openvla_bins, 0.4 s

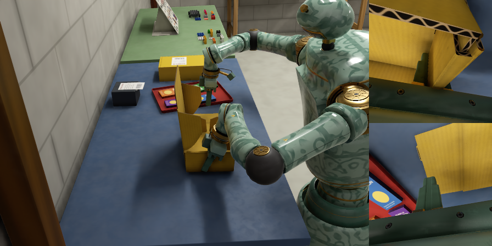R 101 -87 1565, -5 87 50, -3 49 -87, 0. L 70 145 1246, -36 80 47, -3 50 -87, 10. Base. Camera 768, -5 -87 -50

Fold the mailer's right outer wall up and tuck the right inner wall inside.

129 134 162 128 136 113 0 128 128 128 128 128 128 21 128 128 128
